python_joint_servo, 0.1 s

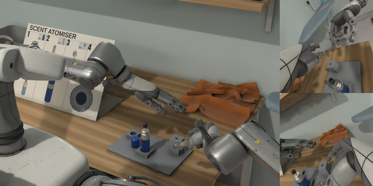R joints 46 81 -46 125 -122 26 -77, 548 -141 128, 12 85 -51, 99 -14 0, 39, tips 12 13 134, 16 89 135, 7 47 80, -11 43 71. L joints 83 53 -70 125 70 -56 40, 570 -2 139, 2 -4 -100, -55 83 -5, 39, tips 30 -104 101, 29 -155 104, 5 -165 110, -19 -157 105. Torso joints 538. Camera -372 -554 816, 75 46 -47, 52 -86 -1
right.servo_j([0.807, 1.405, -0.807, 2.186, -2.133, 0.459, -1.351])
right.gripper.move(0.039)
right.move_thumb(0.012, 0.013, 0.134)
right.move_index(0.016, 0.089, 0.135)
right.move_middle(0.007, 0.047, 0.080)
right.move_ring(-0.011, 0.043, 0.071)
left.servo_j([1.441, 0.929, -1.216, 2.186, 1.230, -0.986, 0.700])
left.gripper.move(0.039)
left.move_thumb(0.030, -0.104, 0.101)
left.move_index(0.029, -0.155, 0.104)
left.move_middle(0.005, -0.165, 0.110)
left.move_ring(-0.019, -0.157, 0.105)
torso.move(0.538)

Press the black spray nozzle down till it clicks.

right.move_ring(-0.011, 0.043, 0.070)
left.servo_j([1.329, 0.912, -1.210, 2.206, 1.031, -0.893, 0.746])
left.move_thumb(0.030, -0.105, 0.101)
